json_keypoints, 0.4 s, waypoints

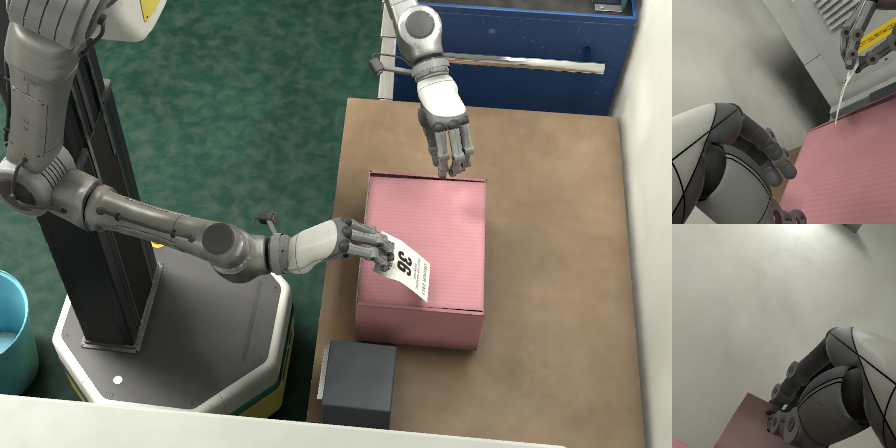R 503 -274 992, 88 11 -47, 47 -1 88, 0, tips 18 46 134, 25 57 135, 7 58 135, -11 52 130. L 583 -57 962, 16 -41 -90, -41 80 -44, 30, tips 15 -28 134, 24 -72 135, 6 -75 135, -11 -73 131. Base. Camera 554 -1181 2315, -8 58 -81, 99 13 0
{"right": {"points": [398.0, -286.8, 1048.2, 498.6, -273.8, 983.4, 508.0, -274.0, 1001.1], "thumb": [17.8, 45.6, 133.5], "index": [25.5, 56.9, 135.3], "middle": [6.6, 58.1, 135.1], "ring": [-11.0, 51.9, 129.9]}, "left": {"points": [563.3, -8.4, 1069.8, 572.7, -37.4, 951.1, 593.1, -77.3, 973.0], "thumb": [14.8, -27.7, 134.1], "index": [24.5, -72.5, 135.1], "middle": [6.3, -75.0, 134.9], "ring": [-11.4, -72.9, 131.1]}, "base": [0.0, 0.0, 0.000]}

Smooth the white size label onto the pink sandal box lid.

{"right": {"points": [432.8, -210.6, 1045.3, 533.3, -198.6, 980.1, 543.0, -198.9, 998.3], "thumb": [17.8, 58.6, 128.5], "index": [23.2, 48.5, 131.6], "middle": [6.3, 52.9, 132.2], "ring": [-11.0, 52.9, 129.9]}, "left": {"points": [581.5, -20.6, 1083.5, 591.2, -45.3, 964.9, 605.4, -78.6, 979.4], "thumb": [15.6, -33.3, 134.4], "index": [24.5, -65.9, 135.3], "middle": [6.3, -68.5, 135.4], "ring": [-11.4, -67.6, 131.1]}}
